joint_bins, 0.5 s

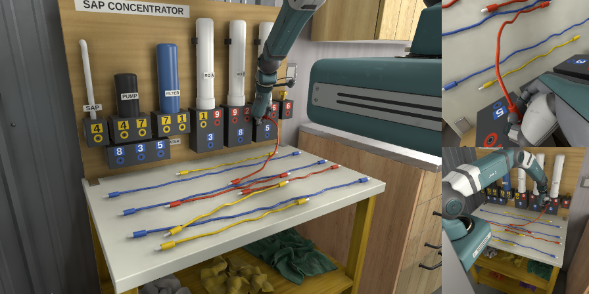R joints 16 72 58 29 -125, 738 -238 148, 44 -65 -63, -2 69 -72, 2, tips 19 35 105, 18 59 107, 6 46 63. Torso joints 877. Camera -136 478 404, 82 -48 -32, -51 -86 1

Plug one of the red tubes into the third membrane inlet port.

128 130 124 130 128 0 128 129 128 128 127 127 128 128 128 128
